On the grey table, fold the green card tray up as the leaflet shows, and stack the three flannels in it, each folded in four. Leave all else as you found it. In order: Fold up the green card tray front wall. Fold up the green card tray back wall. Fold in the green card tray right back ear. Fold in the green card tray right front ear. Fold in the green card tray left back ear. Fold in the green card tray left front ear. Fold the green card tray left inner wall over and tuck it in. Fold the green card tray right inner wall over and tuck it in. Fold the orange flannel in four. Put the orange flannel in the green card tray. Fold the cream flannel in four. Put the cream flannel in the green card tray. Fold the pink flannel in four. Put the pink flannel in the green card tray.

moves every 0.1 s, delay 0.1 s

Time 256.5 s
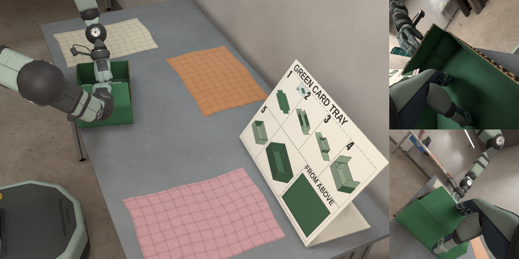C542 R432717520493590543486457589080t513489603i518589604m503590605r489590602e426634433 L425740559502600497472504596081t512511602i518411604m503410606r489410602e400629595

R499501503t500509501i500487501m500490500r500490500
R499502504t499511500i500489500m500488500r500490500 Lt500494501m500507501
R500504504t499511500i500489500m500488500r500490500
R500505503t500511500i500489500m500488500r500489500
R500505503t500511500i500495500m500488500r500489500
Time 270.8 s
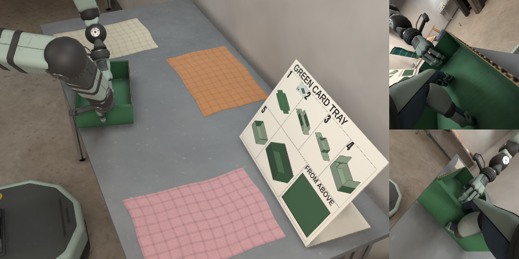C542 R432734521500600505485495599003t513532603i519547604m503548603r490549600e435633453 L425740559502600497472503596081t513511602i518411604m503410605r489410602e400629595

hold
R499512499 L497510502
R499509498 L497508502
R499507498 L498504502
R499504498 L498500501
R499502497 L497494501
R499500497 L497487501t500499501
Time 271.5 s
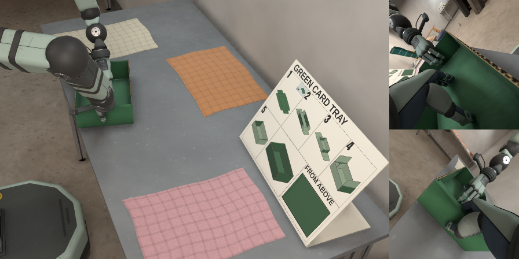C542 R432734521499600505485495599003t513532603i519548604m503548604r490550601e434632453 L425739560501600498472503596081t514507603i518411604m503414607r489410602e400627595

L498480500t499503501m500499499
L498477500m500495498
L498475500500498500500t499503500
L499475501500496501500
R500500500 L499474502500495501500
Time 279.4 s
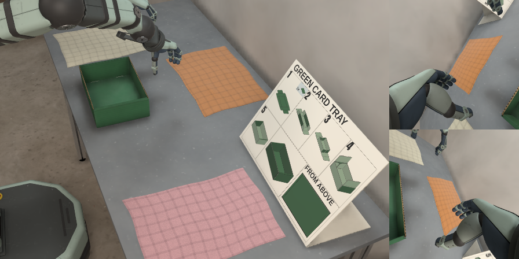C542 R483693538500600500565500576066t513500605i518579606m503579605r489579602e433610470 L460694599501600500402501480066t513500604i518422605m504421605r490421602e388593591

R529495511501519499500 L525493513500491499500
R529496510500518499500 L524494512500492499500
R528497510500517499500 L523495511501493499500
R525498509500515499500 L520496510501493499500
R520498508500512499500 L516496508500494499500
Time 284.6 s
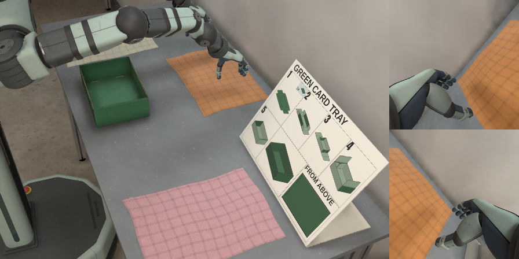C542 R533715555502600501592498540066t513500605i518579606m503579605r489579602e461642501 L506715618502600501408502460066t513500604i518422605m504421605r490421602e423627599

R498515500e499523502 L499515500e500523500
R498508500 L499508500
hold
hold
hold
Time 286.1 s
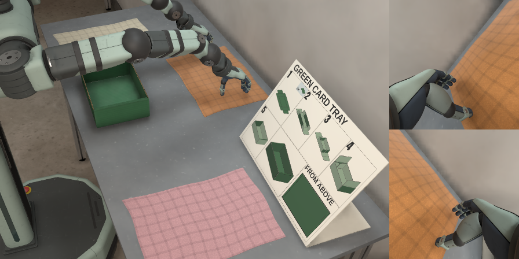C542 R537734557502600500592498540066t513500605i518579606m503579605r489579602e461659506 L509735619502600501408502460066t513500604i518422605m504421605r490421602e427644600

R497509499 L498510500
L498504500
R498500499
hold
hold
R498500499
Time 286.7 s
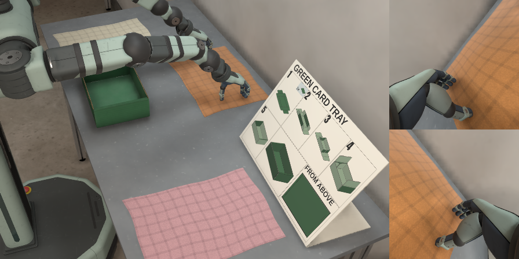C542 R537737557502600501592498540066t513500605i518579606m503579605r489579602e461661507 L508738620502600501408503460066t513500604i518422605m504421605r490421602e428647600

R498501499 L499501500
R498502499 L499502500
R499503499 L499503500
R499503499 L499503499
R498503499 L498503499
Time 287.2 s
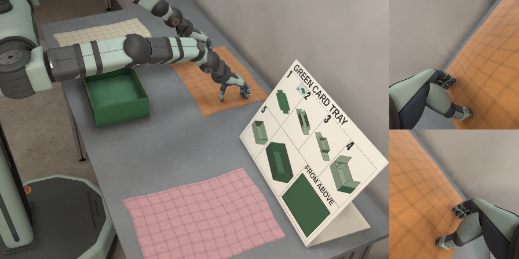C542 R537738557502600501592498540066t513500605i518579606m503579605r489579602e461662507 L509739620502600501408503460066t513500604i518422605m504421605r490421602e428648600

R498503499 L498503499
R498504499 L499503500
L500503500
L499504500
Lt500499501
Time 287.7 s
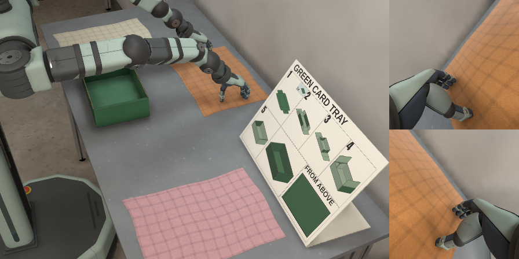C542 R537738557502600501592498539066t513500604i518579606m503579605r489579602e461664508 L509740620502600501408503460067t512501604i518422605m504421605r490421602e428649600

hold
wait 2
Rt500501500
R498504499t500504500i500498500m500497500r500497500 Lt500497500i500504500m500504500r500503500
Rt500505500i500496500m500495500r500496500 Lt500496500i500506500m500505500r500504500
R498504499t500506500m500495500r500496500 Li500506500m500505500r500504500
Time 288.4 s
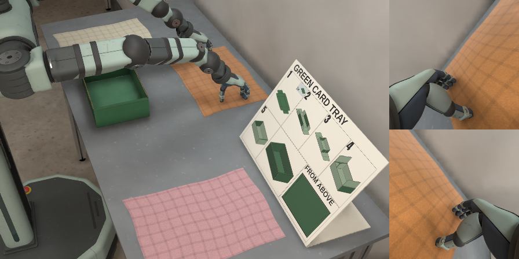C542 R537738557502600500592498540063t512501604i518577606m503576605r489576602e461664508 L509740620502600501408502460063t512500604i518425605m504424605r490423602e428649600

Rt500506500i500496500m500495500r500496500 Lt500495500i500506500m500505500r500504500
Rt500507501i500496500m500495500r500495500 Lt500494500i500506500m500505500r500505500
Rm500495500 Li500505500m500505500
Rt500507501i500496500m500495500r500495500 Lt500493500i500505500m500505500r500505500
Rt500505500i500496500m500495500r500495500 Lt500493500i500505500m500505500r500505500
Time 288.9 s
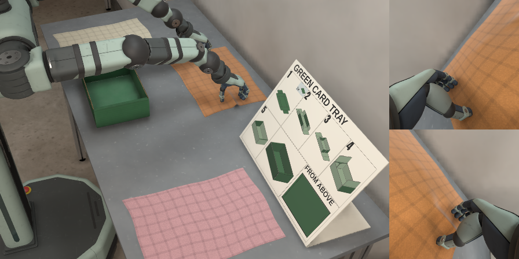C542 R537738556501600500592498540055t512503605i517571606m503569605r489570602e461664508 L508740619502600501408502460053t512498604i518434605m504431605r490430602e428650600

Ri500496500m500495500r500495500 Lt500493500i500505500m500505500r500505500
Ri500496500m500495500r500495500 Lt500493500i500505500m500505500r500505500
Rt500506500i500495500m500495500r500495500 Lt500492501i500505500m500505500r500505500
Ri500495500m500495500r500495500 L499503500i500504500m500505500r500505500
Rt500507500i500495500m500495500r500494500 Li500504500m500505500r500505500
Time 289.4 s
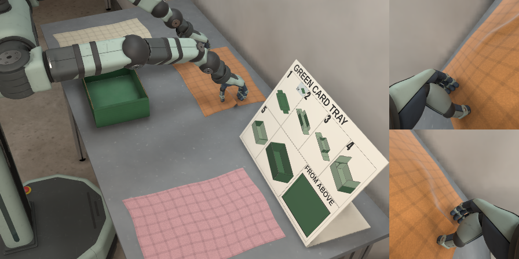C542 R537738556502600501592498540046t512504604i517565606m503562605r489562602e461664508 L508740619502600501408502460041t512493604i518441605m504439605r490438602e428649600

Ri500494500m500495500r500494500 Lt501494500i500504500m500505500r500506500
Rt501507501i500494500m500495500r500494500 Li500504500m500505500r500506500
Rt501507501i500494500m500495500r500494500 Lt501495500i500504500m500505500r500506500
Rt501507500i500494500m500495500r500494500 Lt500493500i500505500m500505500r500506500
R499504499t501506500i500494500m500495500r500494500 Lt500493500i500505500m500505500r500506500
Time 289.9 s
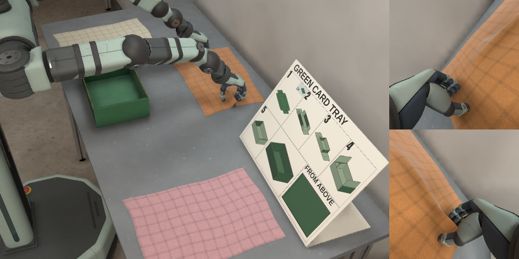C542 R537738556502600501592498540034t512508605i517556606m503554605r489553603e461664508 L508740619502600501408502460030t512490605i518447605m504447605r490447602e428649600

Rt500506500i500493500m500495500r500494500 Lt500493500i500505500m500505500r500506500
Rt500507500i500493500m500495500r500494500 Lt500493500i500505500m500505500r500506500
Rt500508500i500493500m500495500r500494500 Lt501492500i500505500m500505500r500506500
Rt500508500i500493500m500494500r500494499 Lt501492500i500505500m500505500r500506500
Rt500508500i500492499m500494500r500494499 Lt500492500i500505500m500505500r500506499
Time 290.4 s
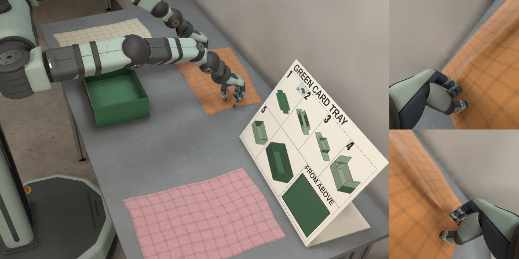C542 R537738556502600501592498540021t512514605i517548606m503547606r489545603e461663508 L508740619502600501408502460017t512484605i518454606m504454606r490455603e428649600

Rt500508500i500492498m500494500r500494500 L499503500t500492500i500506499m500505500r500506499
Rt500509500i500493498m500494500 Lt500492500i500506499m500506500
Rt500509500r500498500 Lt500492500
Rt500509499 Lt500492499
R499504499t500509500 Lt500492499
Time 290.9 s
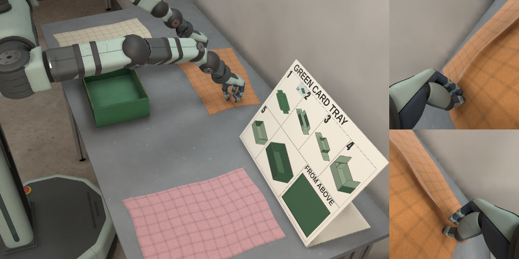C542 R537738556502600501592498540002t512524605i518538604m503538606r489538602e461663507 L508740619502600501408503460000t512474605i518462604m504461606r490462602e428649600

Rt500508500 L499504500t500492499
R498504499t501508498i500497499m500498499
R498504499t502519493i499491496m501495497 Lt501493498i499499500m500502498
Rt503529487i498485492m501492495 Lt502483494i499505498m500505497
Rt504532486i496484492m501491495 Lt503475488i498512494m501508495
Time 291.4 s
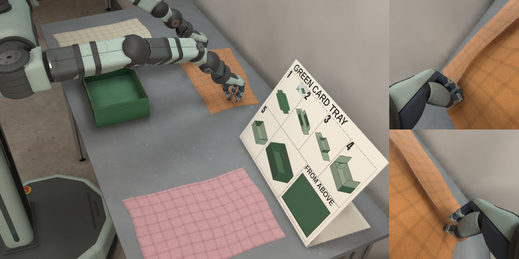C542 R537738556502600501592498539000t513527605i520538604m504538606r489538602e461663507 L509740619502600501408503460000t513467604i518460605m504463605r490462602e428649600

Ri496486492 Lt503474487i498515493m501508496
Ri497485492
R498504499
Ri497484491 Lt504477488i498515492
hold
Li498515492
L499503500
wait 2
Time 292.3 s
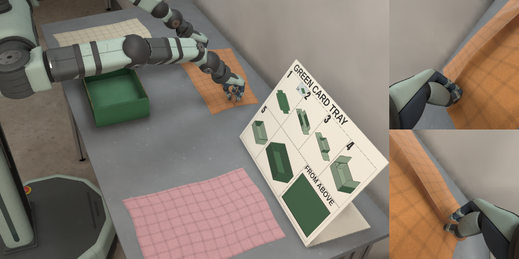C542 R537738557502600501592497539000t513528605i518539604m505539606r489538602e461663507 L509741620503600501408503460000t511463603i517460605m503464604r490462602e428650600

hold
R498505499
hold
hold
R498504499
hold
hold
hold
R498505499
hold
R498504499
hold
hold
hold
hold
R498505499
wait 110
L498500499i498515492
L498496500499500501500t503489495i499504498m500496500r498491503
L499490500499500501500t501515503i501480503m498475504r498473504
L500485500499500501500t501536502i501463501m499458502r499466501
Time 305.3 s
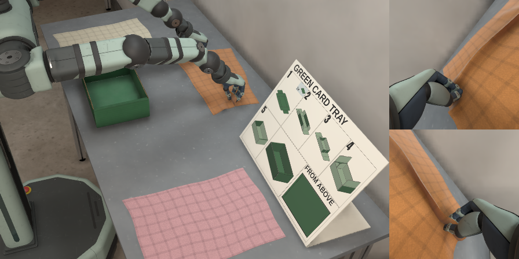C542 R537738557502600501592498539000t513529605i518539604m505538606r489538602e461663507 L508740620502600501408502460000t512462602i518458605m503461605r489457604e428649600

L500484499t501539502i501464500m500463501r500469498
L500484500500500501500i499476498m502479498r502482497
L499487500m501491498r502490498
L500490500500500501500
Lm500498499
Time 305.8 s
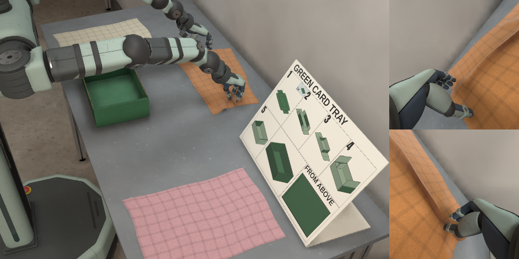C542 R537738557502600501592498539000t513529605i518539605m505539606r489538602e461663507 L508732620500600500408500460070t513501605i517419606m503419606r490420602e427643600

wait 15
L499500499
hold
L500499499
hold
hold
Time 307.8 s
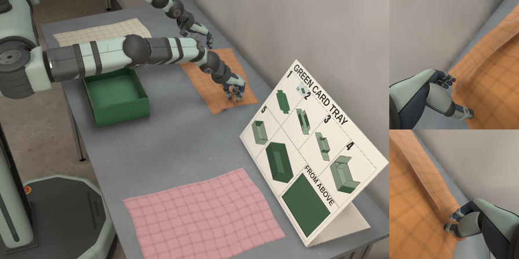C542 R537738557502600501592498539000t513529605i518539604m505539606r489538602e461663507 L509731619500600500408500460071t513502605i517419606m503419605r490419602e427643600

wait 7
L502501499
L506502498500501500500
L510505497500503500500
L512508497500504500500
L509512498500503500500
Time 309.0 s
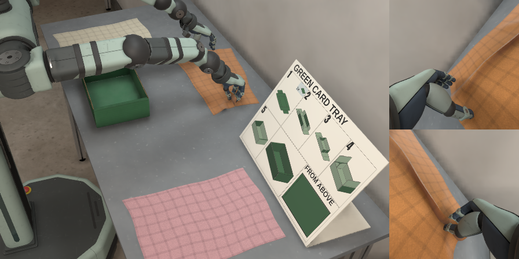C542 R537738557502600501592497539000t513529605i518539604m505539606r489538602e461663507 L512733619500600500407500463071t513502605i517419606m503419605r490419602e428646600

L504515499500502500500
L500513500
L499509500
hold
hold
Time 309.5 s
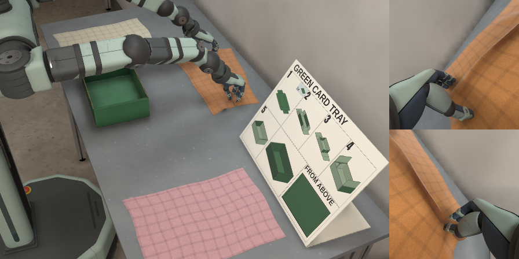C542 R537738557502600501592498539000t513529605i518539604m505539606r489538602e461663507 L514739619499600500406499465071t513502605i517419606m503419605r490419602e429654600

L500499499
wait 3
L499501500
L499503500
L499504500
L499504499
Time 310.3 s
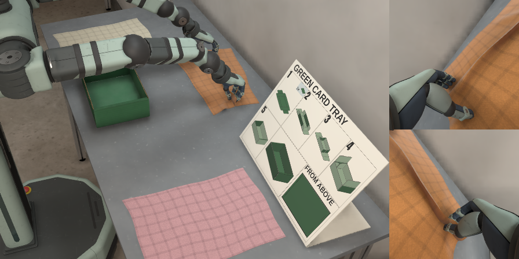C542 R537738557502600501592497539000t513529605i518539604m505539606r489538602e461663507 L514740619500600500406500465071t513502605i517419606m503419605r490419602e429655600

L499505499
L499506499
Rm500491494 L498506499
Lt500499500
hold
